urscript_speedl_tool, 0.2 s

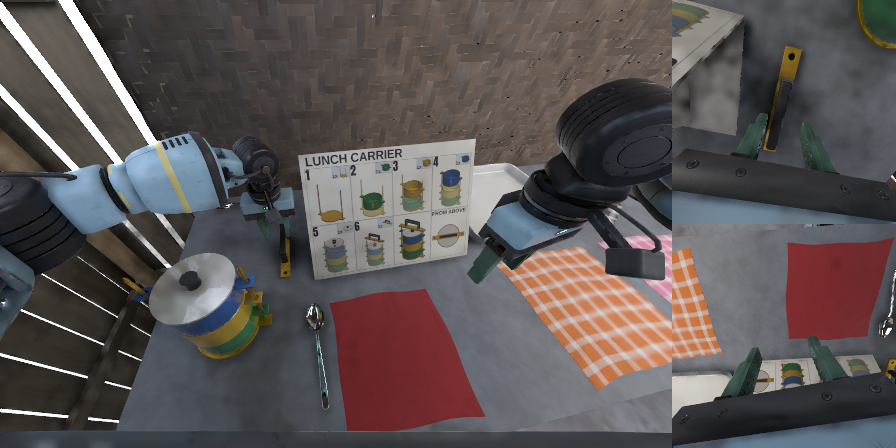R 244 292 192, 0 100 1, -94 0 -34, 61. L -151 429 388, 1 100 1, -98 1 -18, 43. Base. Head 0 46. Camera 1305, 0 72 70, 100 0 0

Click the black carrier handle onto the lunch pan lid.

speedl(in_tool([0.000, 0.000, 0.000, 0.00, 0.00, 0.00]), a=5) # right
rq_move(115) # right
speedl(in_tool([-0.007, -0.024, 0.112, 0.00, 0.00, 0.00]), a=5) # left
rq_move(171) # left
set_base([0.000, 0.000, 0.00])
set_head([0.00, 0.00])
